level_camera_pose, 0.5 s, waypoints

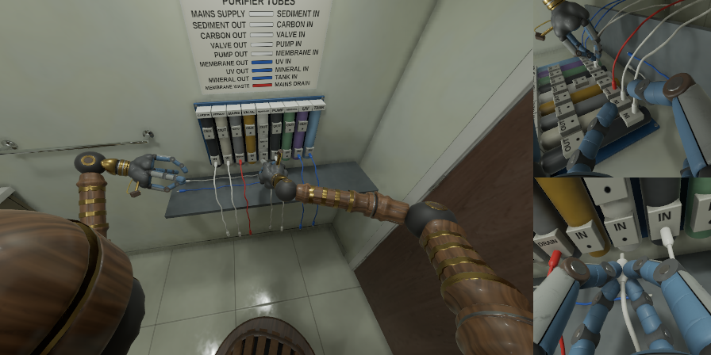R 0 586 680, -25 38 89, 55 82 -19, 9, tips 0 -14 179, 15 0 179, 0 14 179, -14 0 179. L -351 514 540, 85 46 27, -18 72 -67, 24, tips 0 22 178, 143 0 160, 0 -22 179, -145 0 158. Base. Head 15 44. Camera 1586, 0 70 72, 100 0 0
R500646420475538589555582481009t500500500i500500500m500500500r500500500 L412629385585546527482572433024t500500500i500500500m500500500r500500500 B500500500 E500500

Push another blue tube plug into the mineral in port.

R499648426475538589555581480000t500519488i470500480m500470480r529500480 L394650399544586525487534407024i504500496r500500501 E499500
